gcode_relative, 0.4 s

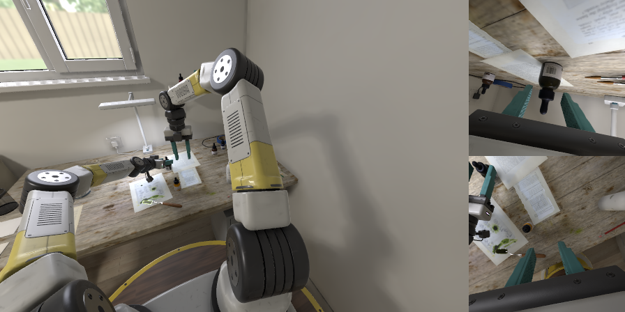R 673 -93 224, -1 0 -100, -25 -97 0, 44. L 927 -11 62, 72 -52 -46, 59 81 0, 56. Camera -52 -36 663, 77 -34 -54, -40 -92 0

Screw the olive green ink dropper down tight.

T2 G91 G1 X0.8 Y-1.0 Z-12.6 A0.2 B0.5 C0.0 S56.2
